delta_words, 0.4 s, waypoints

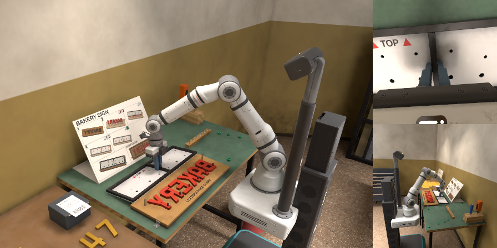R -83 915 1340, 11 99 -8, 55 1 83, 12. Base. Camera 1762, 3 45 89, 100 -6 0

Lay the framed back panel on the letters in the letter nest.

R up 4 tipaway 0 close 12 B500500500
